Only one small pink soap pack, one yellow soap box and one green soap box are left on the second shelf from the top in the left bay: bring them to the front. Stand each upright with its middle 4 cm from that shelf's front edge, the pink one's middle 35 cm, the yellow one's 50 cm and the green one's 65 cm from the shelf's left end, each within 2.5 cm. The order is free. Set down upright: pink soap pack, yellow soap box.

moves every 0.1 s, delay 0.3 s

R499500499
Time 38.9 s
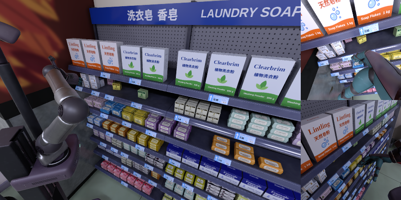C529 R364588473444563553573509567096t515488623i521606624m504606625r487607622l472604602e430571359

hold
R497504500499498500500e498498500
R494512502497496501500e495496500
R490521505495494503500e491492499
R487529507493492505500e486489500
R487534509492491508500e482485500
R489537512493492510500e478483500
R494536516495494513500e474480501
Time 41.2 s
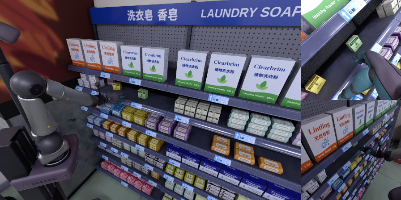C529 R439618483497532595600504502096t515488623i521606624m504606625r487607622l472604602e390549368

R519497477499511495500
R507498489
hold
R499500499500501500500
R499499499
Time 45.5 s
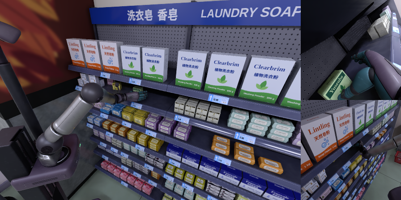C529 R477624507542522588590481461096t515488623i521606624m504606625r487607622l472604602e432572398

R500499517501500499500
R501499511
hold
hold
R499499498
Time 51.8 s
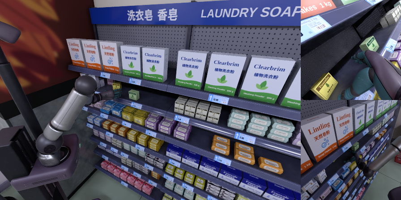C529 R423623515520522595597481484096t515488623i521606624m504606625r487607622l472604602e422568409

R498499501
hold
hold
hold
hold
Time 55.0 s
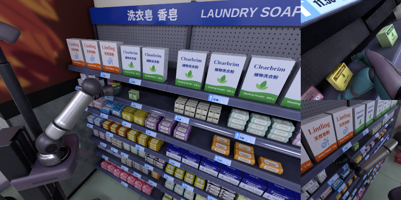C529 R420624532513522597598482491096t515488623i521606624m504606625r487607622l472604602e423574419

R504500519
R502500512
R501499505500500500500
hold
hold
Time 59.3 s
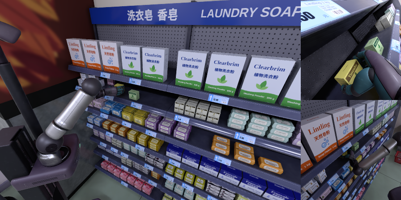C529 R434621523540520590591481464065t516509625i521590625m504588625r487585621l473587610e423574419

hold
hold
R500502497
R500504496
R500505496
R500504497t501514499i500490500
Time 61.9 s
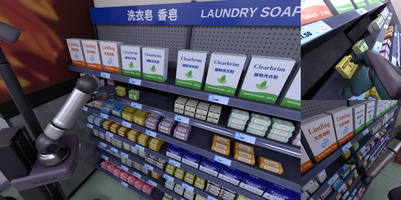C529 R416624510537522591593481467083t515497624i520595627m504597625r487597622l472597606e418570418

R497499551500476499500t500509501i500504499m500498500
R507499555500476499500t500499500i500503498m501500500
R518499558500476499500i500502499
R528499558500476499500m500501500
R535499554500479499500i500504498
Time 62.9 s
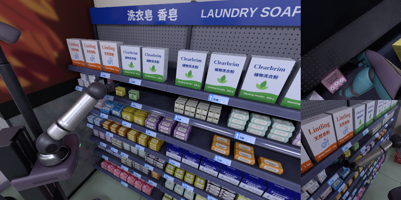C529 R412623553475521595593479529082t515498625i521595627m504595625r487596622l472596607e429582423

Rt500493499i500502499m500502500
hold
hold
hold
R492499507501496500500t500501500i500503499m500499500r500498500l500499500
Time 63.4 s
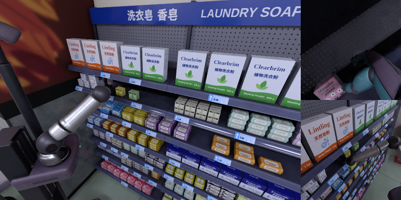C529 R418624561469522593591478535067t516512626i521595627m504592625r487596622l472596607e431587424

R483499515501491500500t500508501i500505499m500498500
R477500522500486500500t500501500i501498498
R476500522500484500500t500504500i500505499
R479500520500484500500t500497499i500503498
R482500516501486500500i500499499
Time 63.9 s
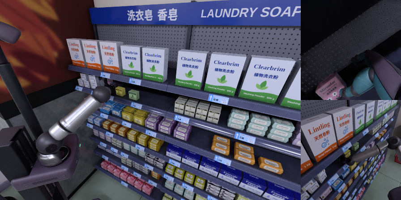C529 R417624563466521591590478539079t515501625i520596627m504594625r487594622l472595607e431589426

R485500514501488500500i500496499
R485500513500490500500t500504501i500504499m500499500
R486499512500491500500t500512501i500501501m500497500
R487499510500492500500t500499500i500496500m500501500l501498501
R491499505i500496499m500501500
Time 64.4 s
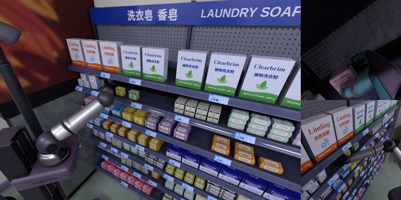C529 R407624572447521582579478557079t515500624i521595626m504593625r487594622l472595607e434599431

Rt500493499
R498499499i500500499l500501500
hold
hold
hold
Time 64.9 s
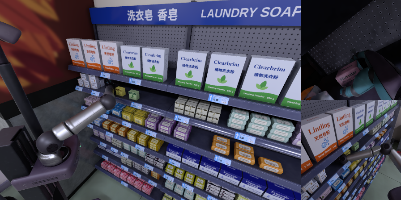C529 R403624576439521576573478565078t515501625i521595625m504593625r487594622l473593607e435606434

Rt500513500i500487500m500488500r500488500l500490502
Rl500489502
Rt500512500i500488500m500488500r500488500l500488501
Rt500497500i500488500m500488500r500488500l500488500
Ri501500500m500488500r500488500l500488500
Ri500503500m500488500r500488500l500489500
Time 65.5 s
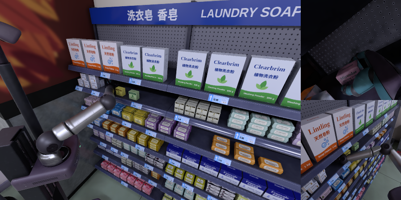C529 R402625576439521576573478565057t515510624i521582625m504582625r487583622l473584609e435606434

Rt500510500i500498500m500501500r500498500l500499500
Rt501518499i500491499m500503499
Rt500504500i500496500m500497500r500498500l500498500
Rt500502500m500497500r500497500l500498500
Rt500507499i500497500m500496499l500498500
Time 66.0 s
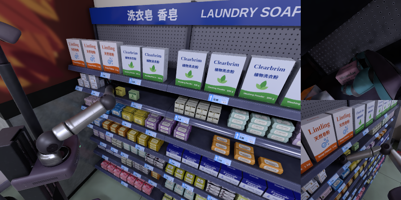C529 R402625576439521576573478565050t515509625i521579625m504569626r487569622l473570609e435606434

Rt501516497i500493498m500496498
R499498498501500500500t501517497i500493499
R500495497502500501500t501518497i500492499m500491499r500498500l500498500
R500493496503500502500i500491499m500491498r500496500l500496500
R499491495504500503500t501518497m501490498r500496499l500496500
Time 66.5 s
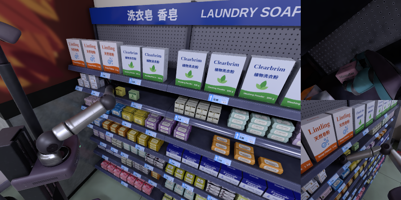C529 R402625576439521576573478565036t515519624i521572624m504569625r487568622l473570609e435606434

R499491493505500504500t501519496l500497500
R499491490505500504500t501520496r500497499
R499491481504500503500
R498494469
R497496458501499501500
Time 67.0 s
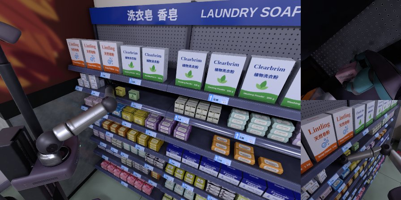C529 R402622575438515577574478564035t516518625i521570625m504566626r487565622l472566609e437609433

R495498449501498501500
R493498445501495500500
R492499444500493500500
R493499448498490498500
R496498455496490496500
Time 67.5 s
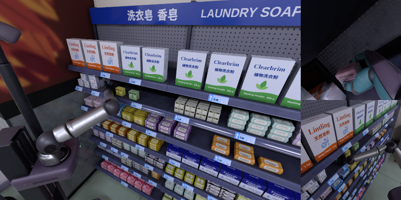C529 R402620560437511577574478564035t516518625i521569625m504566626r487565622l472566609e444608423

R499500465495491494500
R500504473495493495500
R499505482497496496500
R499504490498498498500
R499501495
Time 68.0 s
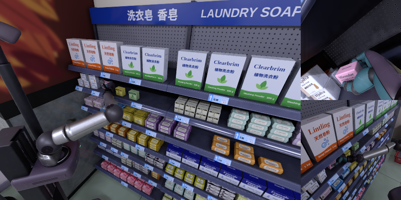C529 R400621541429518568565478573035t516518625i521569625m504566626r487565622l472566609e451606405

hold
Rt499521496l501499500
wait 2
R499501498
R500504498
R500505498
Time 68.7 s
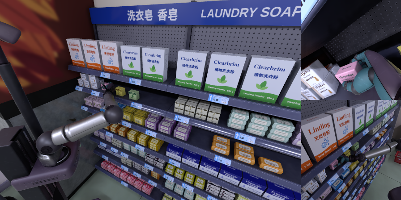C529 R400622537428521566562478575035t515518625i521569625m504566626r487565622l473565610e452605401

R500505498t500516497i500495499m500494498r501499500l500499500
Rt500505500i500498500m500498500r500499500l500499500
Rt500499500i500501500m500501500r500501500l500501500
Rt500497500i500503500m500503500r500503500l500504500
Rt500496500i500505500m500505500r500506500l500506500
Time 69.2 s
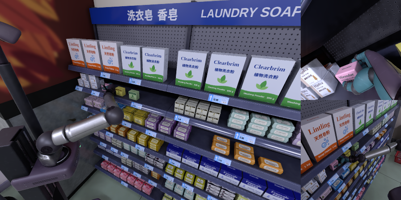C529 R401624537428521566562478575035t516518625i521570625m504566626r487565622l473565610e453607401

R499499498t499490499i500513500m500516499r500512500l500517500
Rt499495499i500509500m500513499r500513500l500516500
Rt500499499r500511500l500511499
Rt500502500i500501500m500502500
hold
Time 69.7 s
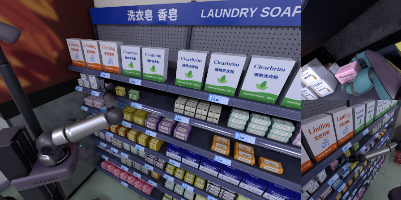C529 R400625537428521566562478575048t516512625i521577625m504574626r487572622l473574610e453607401

R499498498t500496500i500505500m500505500r500505500l500505500
R498490497501499501500t500490500i500511500m500511500r500511500l500510498
R496481496502499502500
R495471494503500503500t500494500
R494464491504500504500
R492462486504500504500
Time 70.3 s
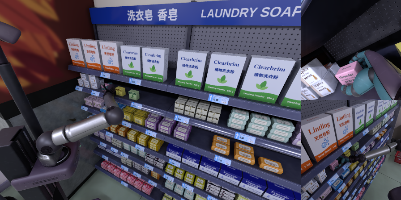C529 R400624537427521566562478575066t515507624i521587625m504588625r487588622l472591609e453607401

R490465479503500503500
R484475469
R479485459500500499500
R476494454498500497500
R476499455497500496500
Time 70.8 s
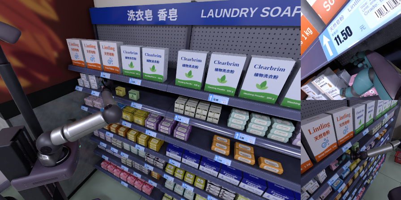C529 R398611534426514566563478575078t515500624i521593625m504593625r487594622l473595607e451601397

R478500461496500496500
R483500470496500497500
R489500481
R494500490499499499500
hold
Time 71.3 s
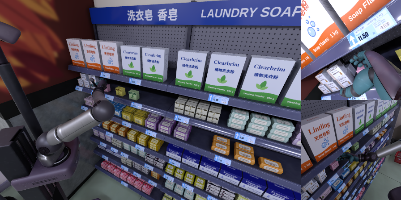C529 R389607516427518566563478575078t515500624i521593625m504593625r487594622l473595607e446587383

R499499498
hold
hold
hold
hold
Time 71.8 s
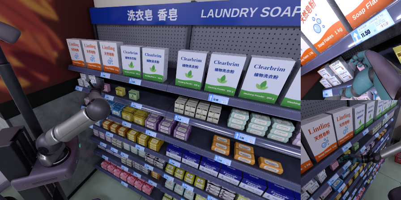C529 R387607511427521565562478576078t515500624i521593625m504593625r487594622l473595607e443583379

hold
hold
hold
hold
hold
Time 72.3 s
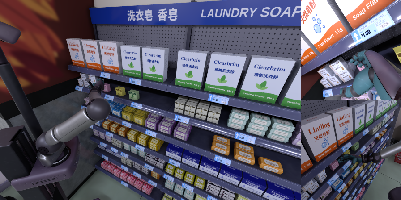C529 R387607511427521565562478576078t515500624i521593625m504593625r487594622l473595607e443583379

hold
hold
hold
hold
hold
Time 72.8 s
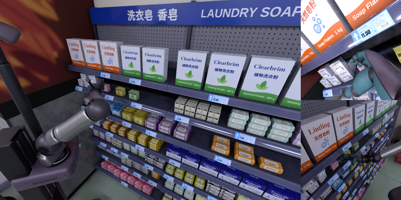C529 R387607511427521565562478576078t515500624i521593625m504593625r487594622l473595607e443583379

done
